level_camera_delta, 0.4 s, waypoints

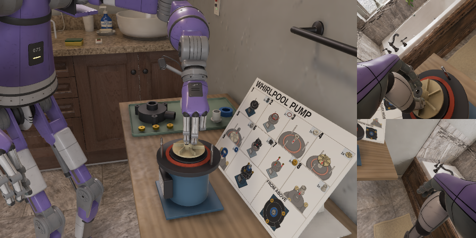R -324 374 479, 0 100 0, 85 0 -53, 96, tips 15 -12 123, 21 106 124, 4 106 125, -13 107 122. L 31 401 694, 1 100 0, -5 0 100, 21, tips 15 -29 124, 23 -65 125, 7 -65 125, -10 -43 56. Base. Camera 596, 0 45 89, 100 -1 0

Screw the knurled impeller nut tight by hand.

R500500501 L499500500500423501503t500501500i500499500m500498500r500502506 B500500500
